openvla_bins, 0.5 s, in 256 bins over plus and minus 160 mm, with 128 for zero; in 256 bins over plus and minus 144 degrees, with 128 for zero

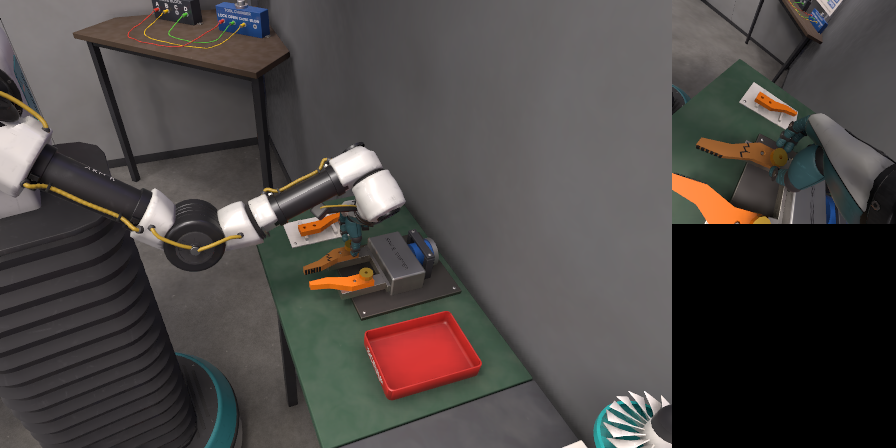R 34 41 992, -1 77 64, -22 -63 75, 30, tips 17 24 125, 24 69 125, 7 68 125, -10 42 56, -22 42 51. Base. Camera 751, 1 -76 -65

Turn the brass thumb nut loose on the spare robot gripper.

128 128 128 127 167 161 87 127 129 128 128 128 128 128 128 128 128 127 132 128 127 133 128 128 128
